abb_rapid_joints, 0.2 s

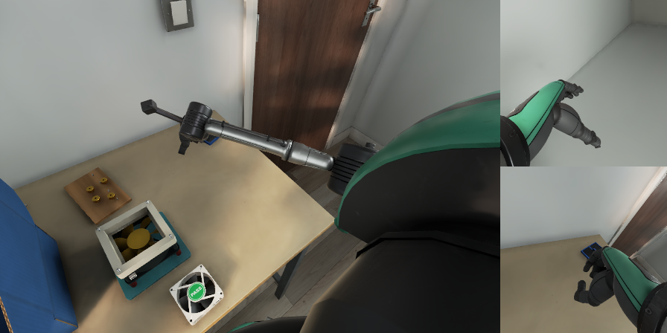R joints 36 38 -42 92 14 -70 90, 596 -240 76, 26 25 -93, 71 -71 1, 10, tips 17 29 107, 18 64 108, 6 44 74, -10 40 66, -21 39 59. L joints 71 16 20 128 -6 -87 68, 406 436 742, 99 -7 14, -3 -96 -27, 96, tips 15 12 123, 21 -106 124, 4 -106 125, -13 -107 122, -28 -104 102. Torso joints 314. Base. Head -39 46. Camera 88 -51 568, 50 -44 -75, -63 -78 4
T_ROB_R: MoveAbsJ [35.8,38.2,-41.5,92.4,13.7,-70.1,90.0], vmax, fine, tool0;
T_ROB_R: g_MoveTo 10.1;
T_ROB_R: Set_thumb [17.3,28.8,106.9];
T_ROB_R: Set_index [18.0,64.1,108.1];
T_ROB_R: Set_middle [6.1,43.7,74.2];
T_ROB_R: Set_ring [-10.0,40.3,66.3];
T_ROB_R: Set_little [-21.1,39.1,59.4];
T_ROB_L: MoveAbsJ [70.8,16.4,19.7,127.5,-6.3,-87.4,68.0], vmax, fine, tool0;
T_ROB_L: g_MoveTo 96.0;
T_ROB_L: Set_thumb [15.1,12.0,123.1];
T_ROB_L: Set_index [21.1,-105.7,124.2];
T_ROB_L: Set_middle [4.0,-106.2,125.3];
T_ROB_L: Set_ring [-12.6,-106.9,121.5];
T_ROB_L: Set_little [-28.1,-104.4,102.2];
Set_torso [313.8];
Set_base [0.0,0.0,0.0];
Set_head [-38.8,45.8];

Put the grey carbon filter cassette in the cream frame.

T_ROB_R: MoveAbsJ [39.4,34.7,-41.0,80.8,10.1,-69.6,94.8], vmax, fine, tool0;
T_ROB_R: g_MoveTo 8.8;
T_ROB_R: Set_thumb [17.3,26.8,104.9];
T_ROB_R: Set_index [19.0,59.1,106.1];
T_ROB_R: Set_middle [6.1,43.7,73.2];
T_ROB_R: Set_ring [-10.0,40.4,65.8];
T_ROB_R: Set_little [-21.5,39.1,59.5];
T_ROB_L: MoveAbsJ [70.7,16.4,19.8,127.6,-6.2,-87.3,68.0], vmax, fine, tool0;
Set_base [0.1,0.0,0.0];
